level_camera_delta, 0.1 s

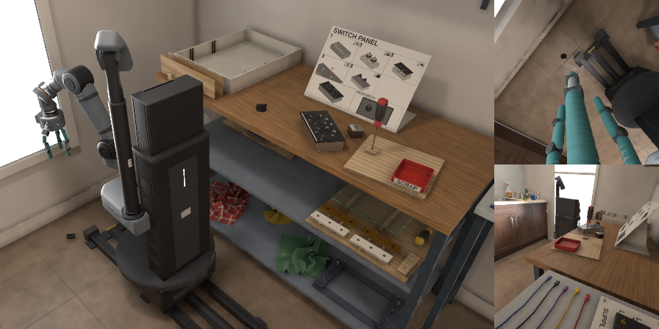R -784 1187 1622, -1 100 0, 72 0 70, 70. Base. Camera 1745, 3 60 80, 100 -5 0

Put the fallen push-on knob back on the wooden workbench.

R500520500 B500500500
